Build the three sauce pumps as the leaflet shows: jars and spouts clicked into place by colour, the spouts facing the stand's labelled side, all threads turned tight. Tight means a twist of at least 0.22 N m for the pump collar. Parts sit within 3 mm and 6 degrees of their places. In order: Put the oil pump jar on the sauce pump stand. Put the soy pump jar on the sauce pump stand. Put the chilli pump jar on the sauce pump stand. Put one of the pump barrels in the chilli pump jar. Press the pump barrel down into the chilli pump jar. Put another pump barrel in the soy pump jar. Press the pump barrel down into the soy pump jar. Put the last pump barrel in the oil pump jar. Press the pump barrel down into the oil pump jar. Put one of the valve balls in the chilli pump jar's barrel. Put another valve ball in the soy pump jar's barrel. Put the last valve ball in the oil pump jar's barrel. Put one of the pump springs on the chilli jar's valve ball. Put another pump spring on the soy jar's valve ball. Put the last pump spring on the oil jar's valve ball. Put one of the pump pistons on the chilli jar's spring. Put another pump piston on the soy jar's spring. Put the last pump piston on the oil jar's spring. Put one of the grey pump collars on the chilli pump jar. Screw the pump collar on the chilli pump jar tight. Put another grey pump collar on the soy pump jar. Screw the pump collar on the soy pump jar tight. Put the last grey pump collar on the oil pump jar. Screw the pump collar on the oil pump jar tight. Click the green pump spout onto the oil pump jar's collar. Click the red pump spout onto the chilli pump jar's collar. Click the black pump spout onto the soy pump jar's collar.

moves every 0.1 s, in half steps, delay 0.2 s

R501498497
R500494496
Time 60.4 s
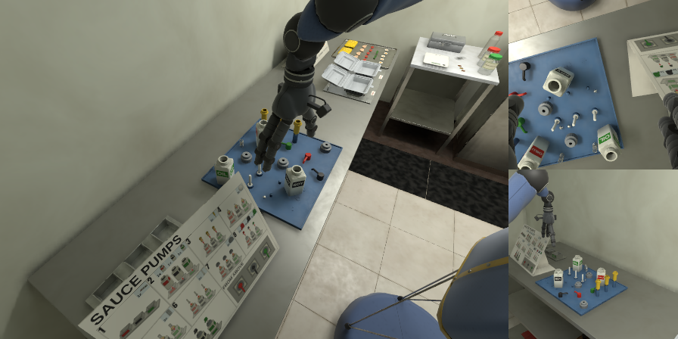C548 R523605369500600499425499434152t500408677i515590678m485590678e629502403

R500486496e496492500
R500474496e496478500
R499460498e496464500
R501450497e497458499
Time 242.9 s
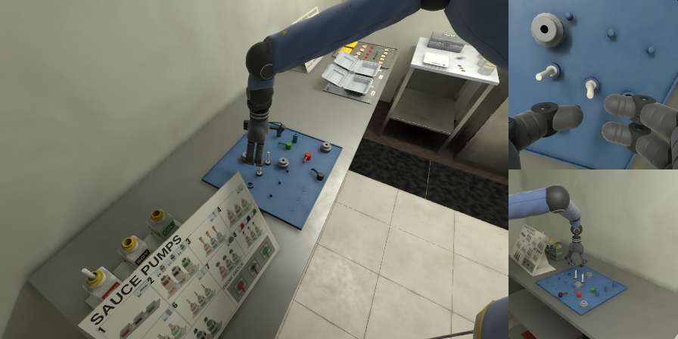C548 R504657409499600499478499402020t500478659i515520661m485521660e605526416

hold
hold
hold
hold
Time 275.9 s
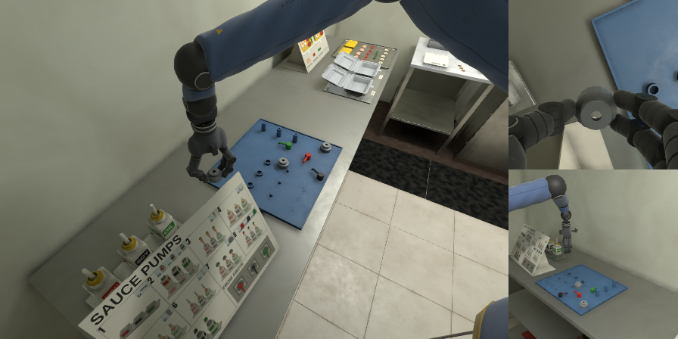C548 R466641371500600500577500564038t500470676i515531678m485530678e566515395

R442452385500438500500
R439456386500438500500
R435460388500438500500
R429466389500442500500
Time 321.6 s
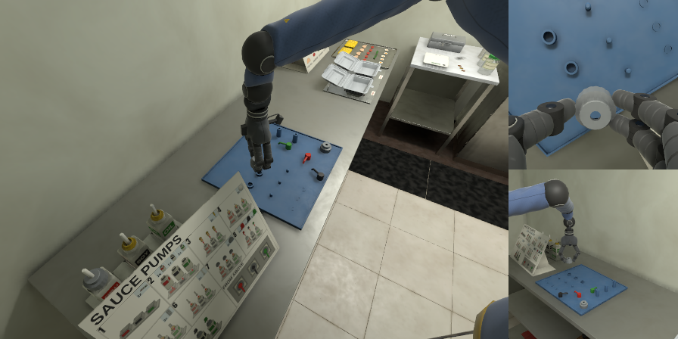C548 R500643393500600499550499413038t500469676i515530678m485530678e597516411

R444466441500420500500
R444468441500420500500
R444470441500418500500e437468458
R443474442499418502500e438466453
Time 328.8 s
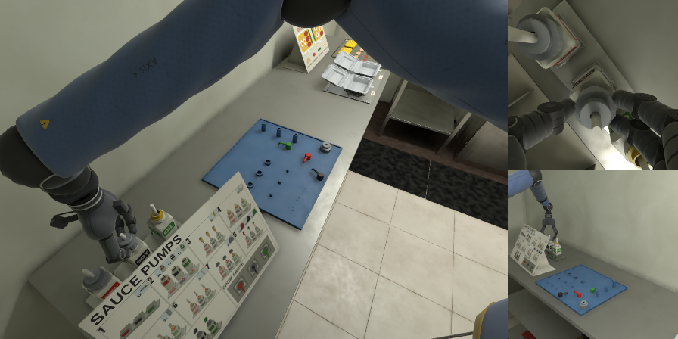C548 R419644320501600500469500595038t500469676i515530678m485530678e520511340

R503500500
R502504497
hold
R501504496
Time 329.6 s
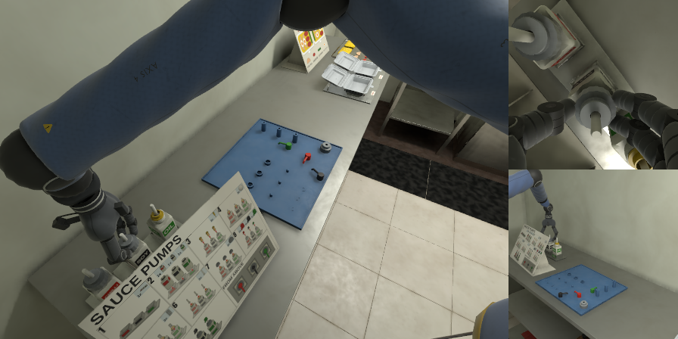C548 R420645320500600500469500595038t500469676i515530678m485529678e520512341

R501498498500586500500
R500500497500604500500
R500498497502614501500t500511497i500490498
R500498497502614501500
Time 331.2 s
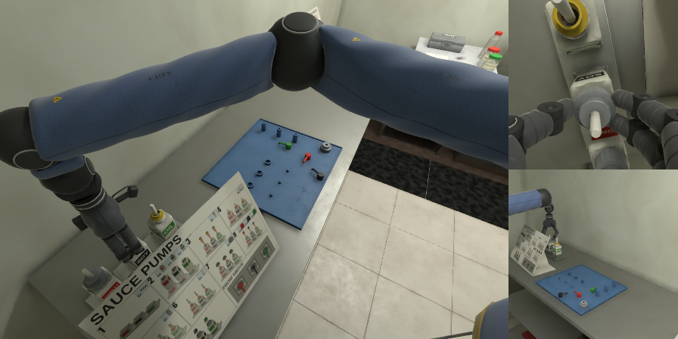C548 R419646321500600499553499415038t500469676i515530678m485529678e521543356

R503496500502598501500e497522498
R504496498502598501500e498514499
R504496498502598501500e496506495
R504496498500598500500e498502496
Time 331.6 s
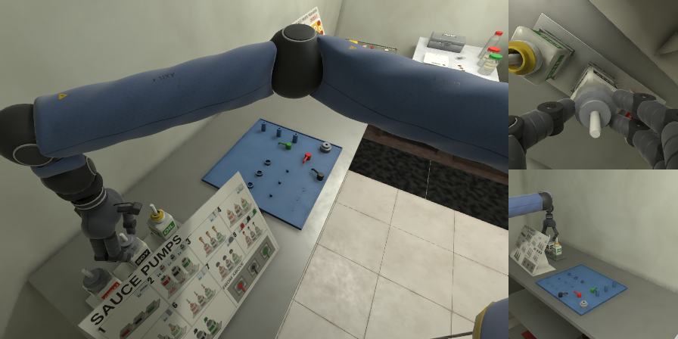C548 R419646321499600499484499401038t500469677i515530678m485529678e521547357

R504496498500598500500e498502496
R504496498500598500500e496504495
R503496495502598501500e494500491
R503496495502598501500e494502491
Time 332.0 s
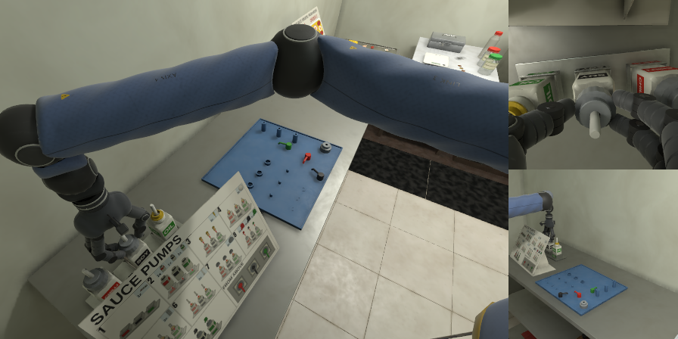C548 R420646321499600500424499435038t500469676i515530678m485530678e521547358

R503496495500598500500e494502491
R502496497500598500500e494502491
R503496495500596500500e490502486
R503496495503584500500e493490485
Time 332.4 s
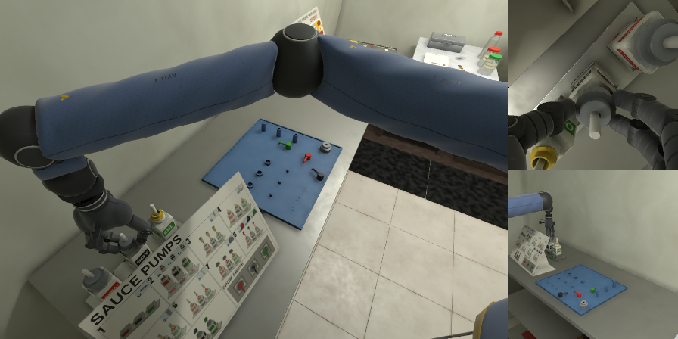C548 R420646321499600500400499500038t500469676i515530678m485529678e521546357

R502496497500566500500e493476485
R502496497500538500500
R502496497500514500500e496494492
hold
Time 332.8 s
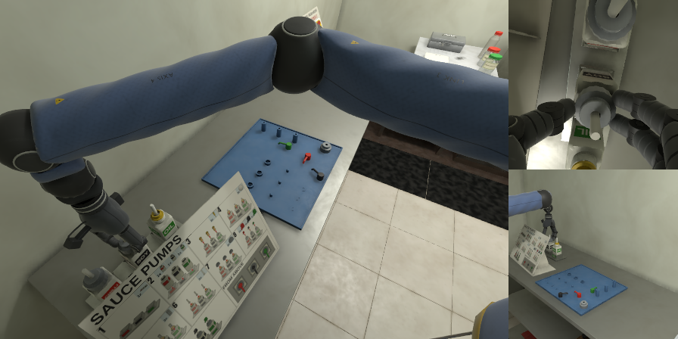C548 R420646320500600501411499546038t500469676i515530678m485530678e521542356

hold
R502496497500500500500t500510497i500492498m500492497
Rt500504499i500497499m500496499e496498492
Rt500499500i500501500m500501500e495488489
Rt500498500i500502500m500502500
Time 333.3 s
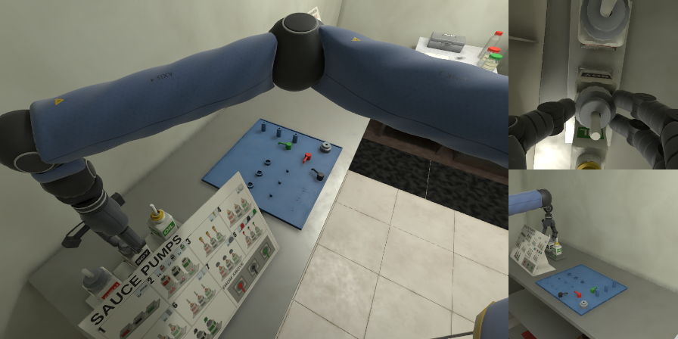C548 R420646320499600501412499548038t500469676i515530678m485530678e521541356

Rt500497500i500503500m500503500
Rt500496500i500503500m500503500
Rt500495500i500505500m500505500
Ri500503500
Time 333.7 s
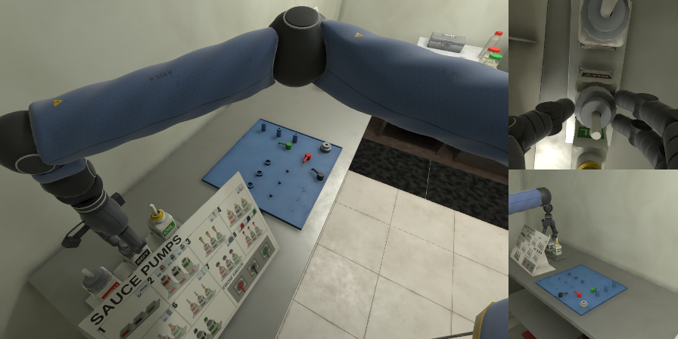C548 R420646320500600501412499547043t500467677i515533679m485532678e521540355

hold
Rm500501500
R502498497500498500500
R501498498500478500500
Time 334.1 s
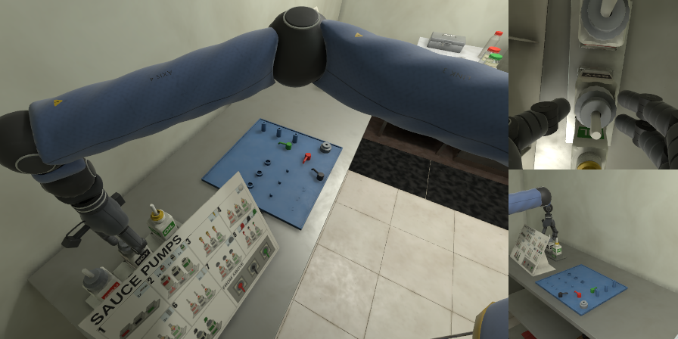C548 R420646320500600501412499547052t500462677i515537679m485537678e521540355

R503498500498454499500
R501498498498426499500e497484490
R501498498498408499500
R501496498500400500500
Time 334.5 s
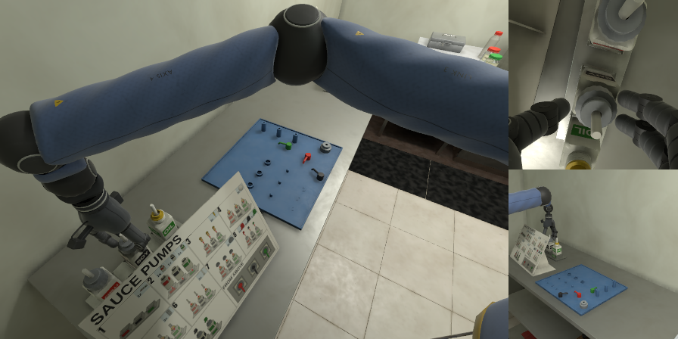C548 R420646321500600500402500519053t500462677i515537679m485537678e521538355

R500496500500398500500e494470481
R500496500500396500500
R500496500500394500500
R501498498498392499500e493470475
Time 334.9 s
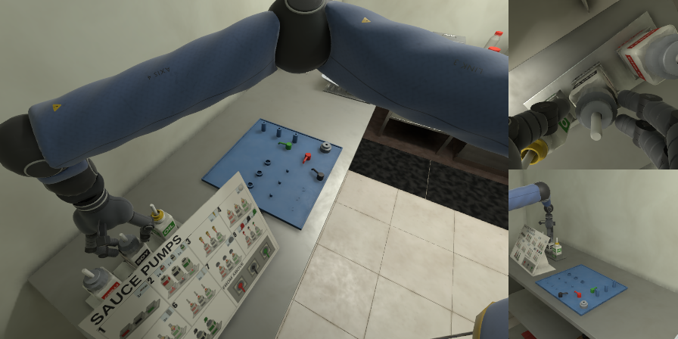C548 R420646321500600500415500448053t500462677i515537679m485537678e521530353

R498496499498392499500
R498496499500392500500
R498498499500390500500e492466467
R500498497500388500500
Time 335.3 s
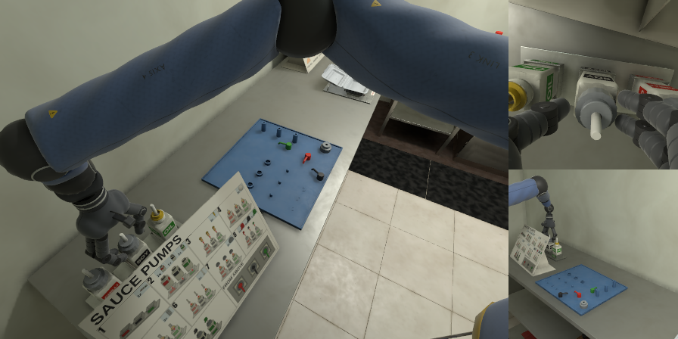C548 R420646321501600499476499403053t500462677i515537679m485537678e520523349

R498496496500388500500
R498498496500388500500e492466463
R500498497500386500500
R501496496500384500500
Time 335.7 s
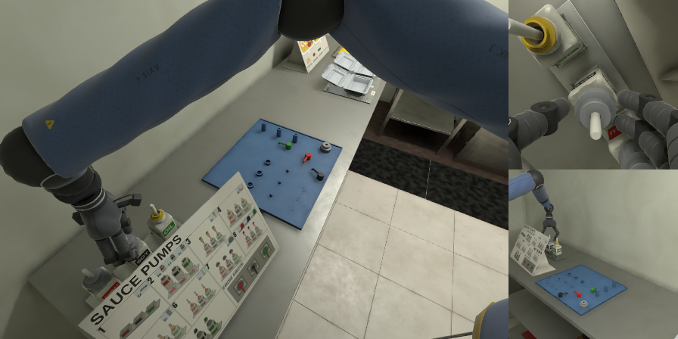C548 R419646321501600500554500416053t500462677i515537679m485537678e519514342

R501498496500382500500e494466454
R501496496500382500500
R501496496500386500500
R502498494498394499500
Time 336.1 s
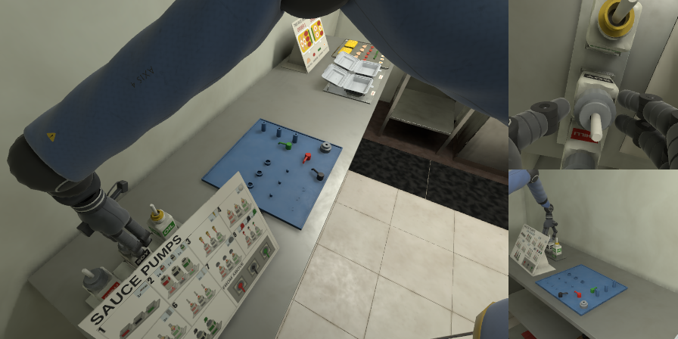C548 R419646321501600501599500486053t500462677i515537679m485537678e519505332

R501498496497400500500e496494482
R501496496499402502500e497506500
R501496498500402500500e498510506
R505498496500402500500e496510502
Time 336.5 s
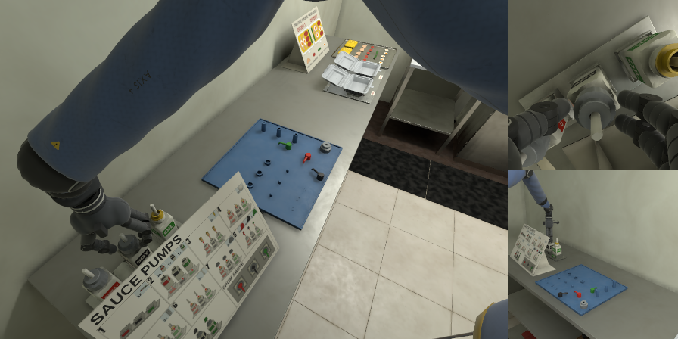C548 R419646320500600500582500557053t500462677i515537679m485537678e519501328

R503498495500400500500e496508499
R503496495500410500500e497508500
R502496497500426500500e496508499
R502498497500450500500e494512501
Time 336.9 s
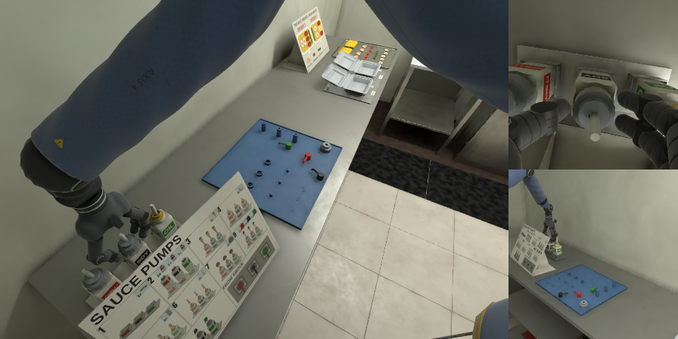C548 R419646320499600500527500596053t500462677i515537679m485537678e519500328

R501498498500476500500
hold
hold
hold
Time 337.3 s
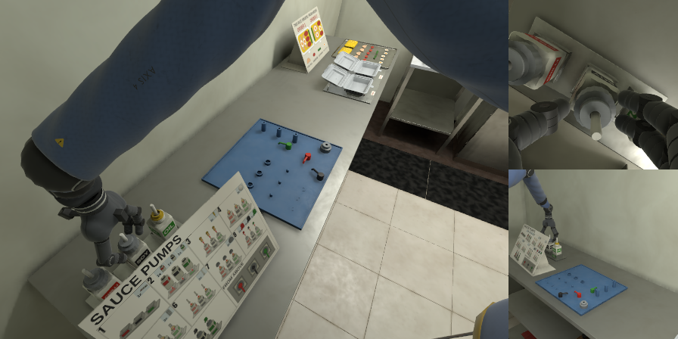C548 R419646320499600500504500600053t500462677i515537679m485537678e519500329

Rt500505500i500494500m500495500
hold
Rt500505500i500494500m500495500
Rt500505500i500494500m500495500
Rt500501500i500494500m500495500
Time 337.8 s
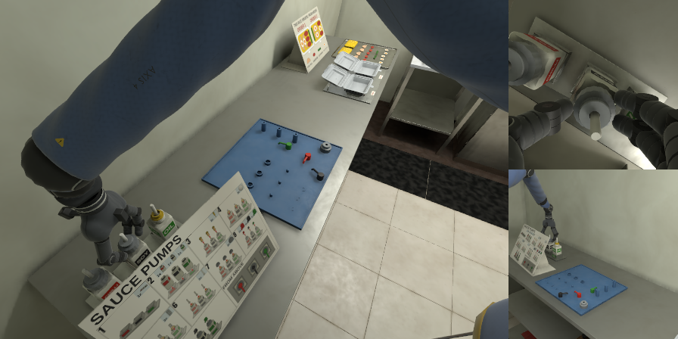C548 R419646320499600500505500600043t500466677i515532679m485533678e519500329

Ri500499499m500495500
Rt500503499i500497499m500499500
Rt500509498i500494498m500497499
Rt500513497i500490498m500493498
Rt500510498i500492498m500494498
R501498496500512500500e495522511
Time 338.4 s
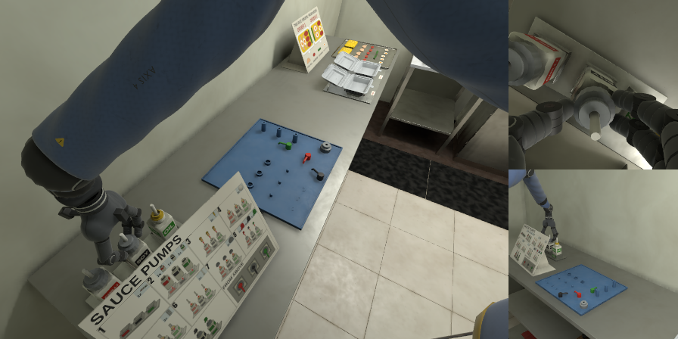C548 R419646320499600500505500600039t500468677i515530678m485529678e519500329

R500498497500536500500i500492498e495546538
R500496497500566500500i500491497m500493498e495564555
R500498500500596500500t500510497i500490497m500492498
R498496499500612500500t500511497i500489498m500491498
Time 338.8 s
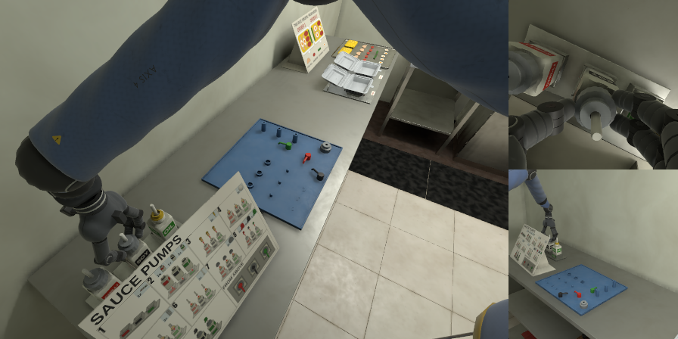C548 R419646320499600500529500596039t500469677i515530678m485530678e520506336

R500496497503618500500t500512497i500489498
R498496499503620500500t500512496i500489497
R500496500502618501500
R500496500500610500500
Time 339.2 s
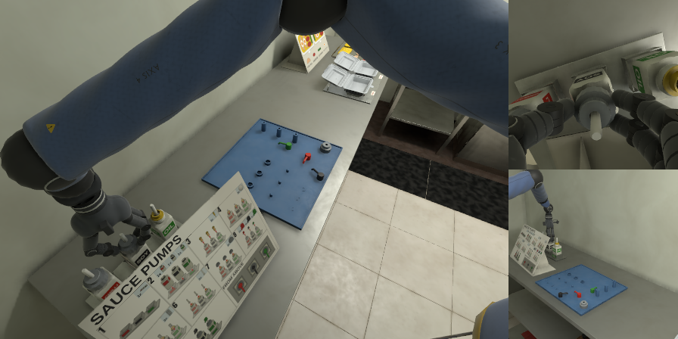C548 R419646320500600501590500544038t500469677i515530679m485529678e520516344

R502496501500598500500
R500496500500590500500e494532505
R502496501502592501500
R503496500503600500500
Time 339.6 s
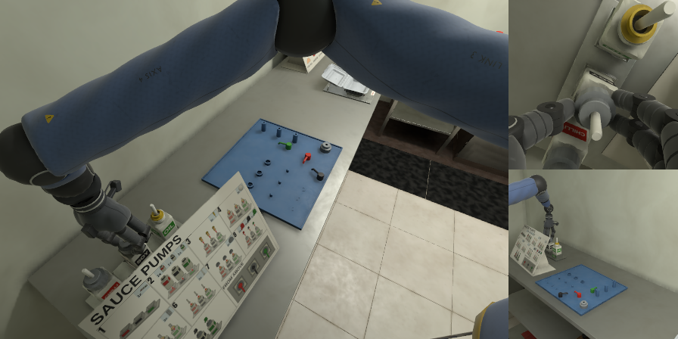C548 R419646321500600500596500472038t500469676i515530678m485529678e520525349

R503496500500604500500e494538505
R503496500500608500500
R504494501502608501500
R504494501502606501500
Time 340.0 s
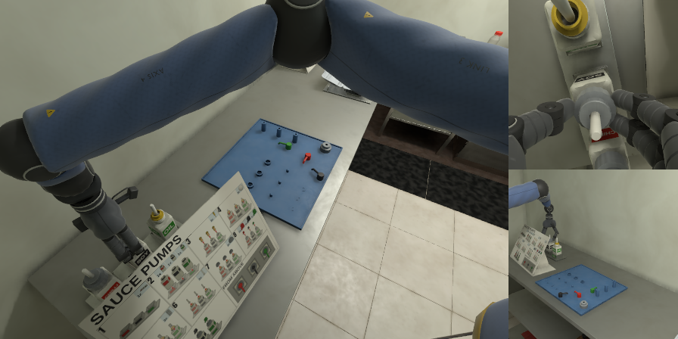C548 R419647321500600499552499415038t500469676i515530678m485529678e520531352

R506496499502604501500
R504494498501604498500
R504494498501604498500
R505496496502602501500e496528499
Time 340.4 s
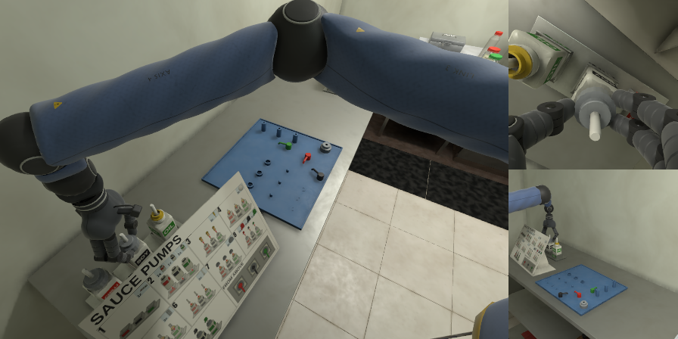C548 R419647321500600499479499402038t500469676i515530678m485530678e521539355

R505494496502602501500
R505494496500602500500
R505494496500602500500
R503494495501600498500e493518490
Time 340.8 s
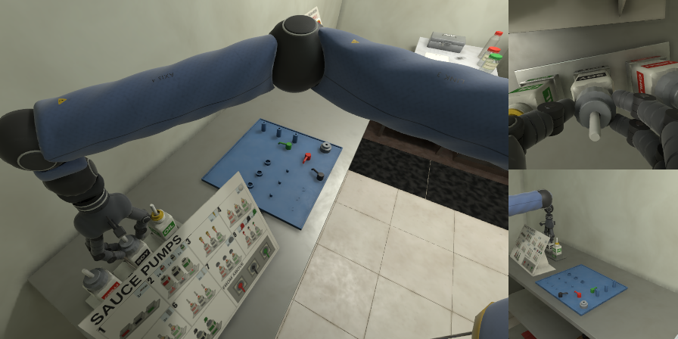C548 R420647321500600499418499442038t500469676i515530678m485530678e521545357

R503494495501600498500e494508491
R503494492502598501500e494500491
R502494494502590501500e496494492
R502494494500574500500e492480484
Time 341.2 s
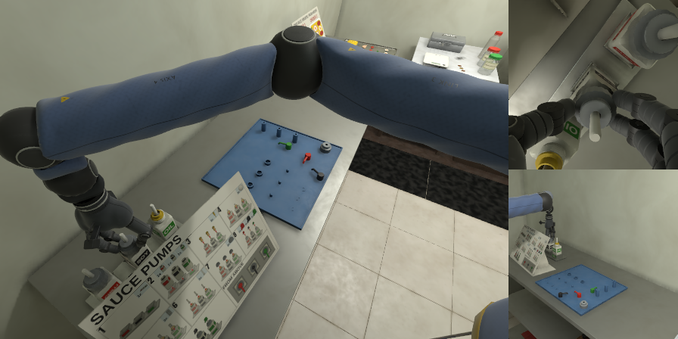C548 R420647321499600499401499511038t500469676i515530678m485530678e521547357

R502494494500550500500e492478484
R503494495500524500500
R502494497
hold
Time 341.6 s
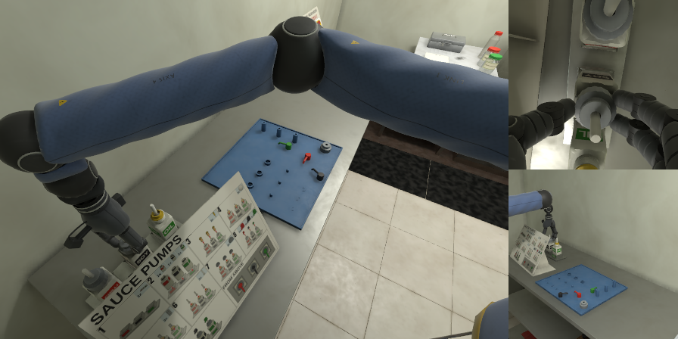C548 R420647320499600500412499548038t500469676i515530678m485530678e521543357

hold
Rt500506499i500494499m500495499
Rt500501500i500499500m500499500e494490488
Rt500499500i500501500m500501500
Rt500498500i500502500m500503500
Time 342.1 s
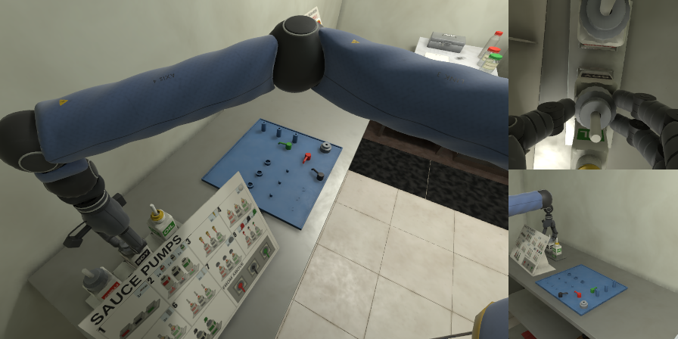C548 R420647320499600500412500548039t500469677i515531679m485530678e521542356

Rt500496500i500503500m500503500
Rt500494500i500505500m500506500
Ri500505499m500505499
Ri500503499m500503499
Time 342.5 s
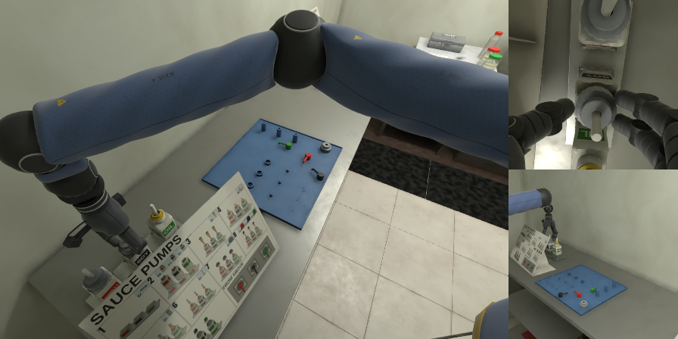C548 R420647320499600500412500547046t500465677i515534679m485534679e521541356

hold
Ri500499500
R502498497500488500500i500499500e496492492
R502498497500464500500
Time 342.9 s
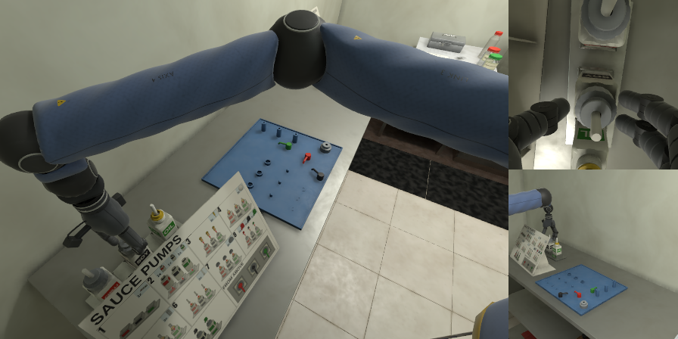C548 R420647320499600500412500547053t500462677i515538678m485537678e521541356

R501496498500436500500
R501498498500414500500
R502498501501402498500
R500496500500396500500
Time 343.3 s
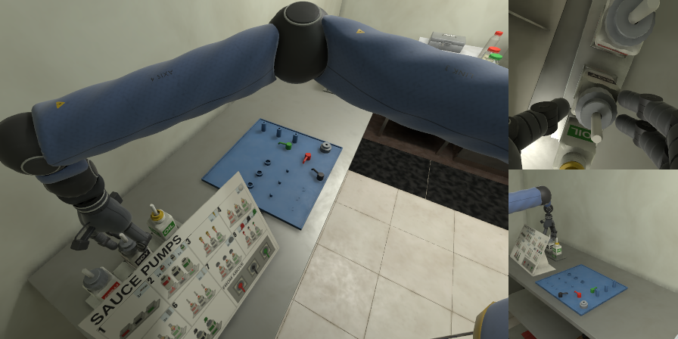C548 R420647321500600499400500508053t500462677i515537678m485537678e521537355

R500498500500394500500e496470482
R500498500500394500500
R500496497501392498500
R500496497498392499500e491466471
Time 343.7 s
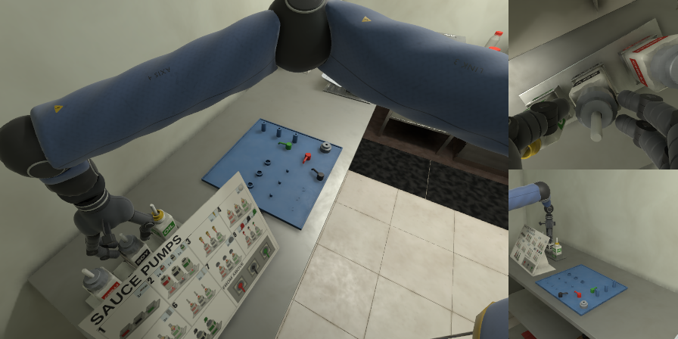C548 R420647321500600500422500437053t500462677i515537678m485537678e521530353

R500496500498394499500
R500496500500392500500
R500498497500390500500
R500498497500388500500e491464461
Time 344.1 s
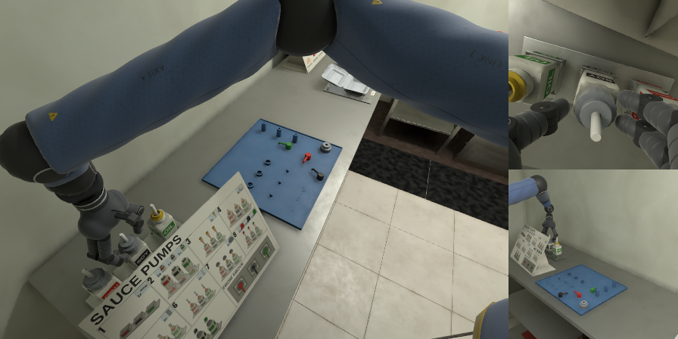C548 R420647321501600499489500401053t500461677i515537678m485537678e520522348

R500498497500384500500
R498496496500382500500
R498496496500382500500e491464454
R499498494500384500500
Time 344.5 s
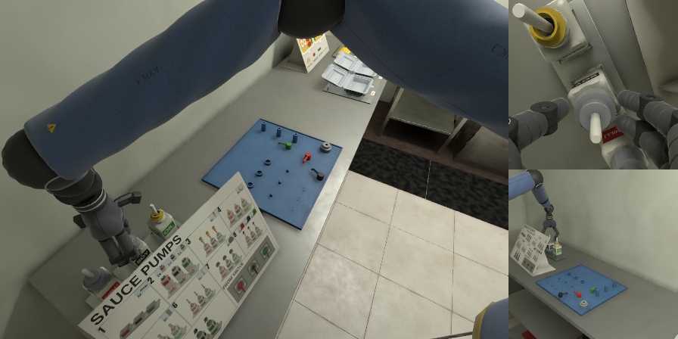C548 R419647321501600500566500425053t500461677i515537678m485537678e519513341

R501496496500384500500
R501498496500386500500
R502496497499392502500
R503496495498400499500e496488475
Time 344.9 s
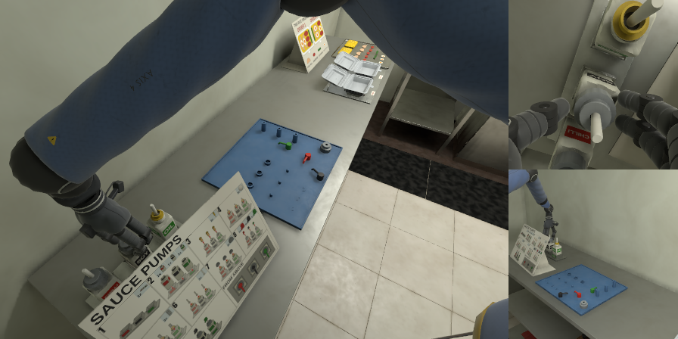C548 R419647321501600501599499489053t500461677i515537678m485537678e519506333

R502496497498402499500e495502489
R502500494500402500500e495508497
R502498497500402500500e497508500
R502496497500402500500e497508500
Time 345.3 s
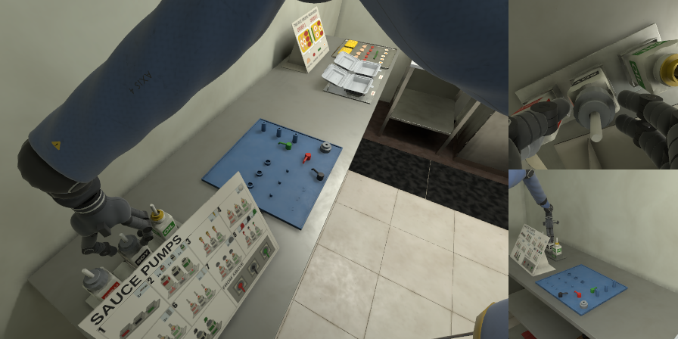C548 R419647320500600501575500566053t500461677i515537678m485537678e519501328

R502496497500408500500e496510502
R502498497500424500500e496510502
R502498497500446500500
R502498497500472500500
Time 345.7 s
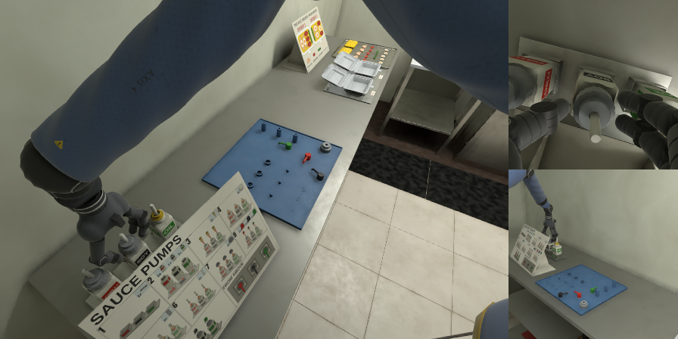C548 R419647320499600500520500598053t500461677i515537678m485537678e519501328

R501496496500490500500e494512501
hold
hold
Rt500505500i500495500m500496500
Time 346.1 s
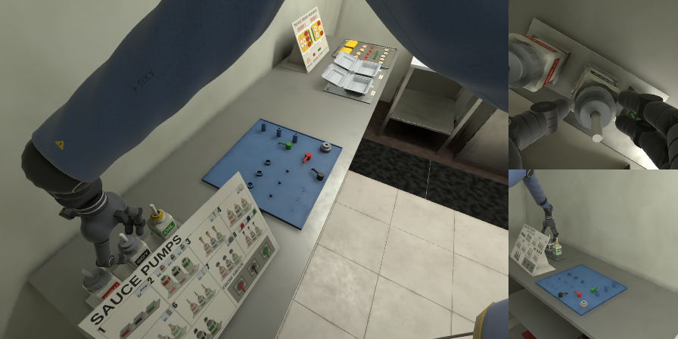C548 R419647320499600500507500600053t500461677i515537678m485537678e519501328

hold
Rt500505500i500495500m500496500
Rt500505500i500495500m500496500
Rt500505500i500495500m500496500
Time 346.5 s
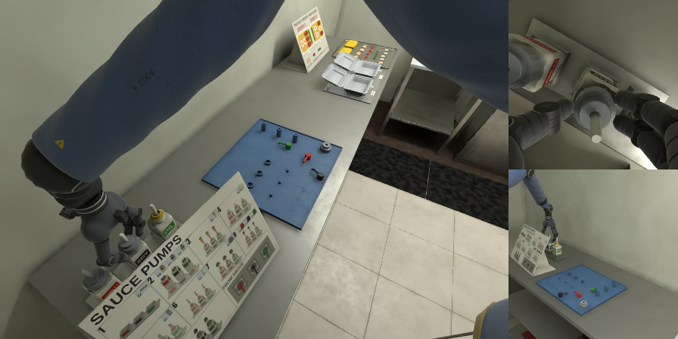C548 R419647320499600500507500600044t500466677i515532678m485534678e519501328

Rt500501500i500501500m500496500
Ri500501500m500496501
Rt500504499i500496499m500499500
Rt500510497i500492498m500496498
Rt500511497m500495498
R501498498500508500500
R500496497500532500500i500493499m500495499e497540535
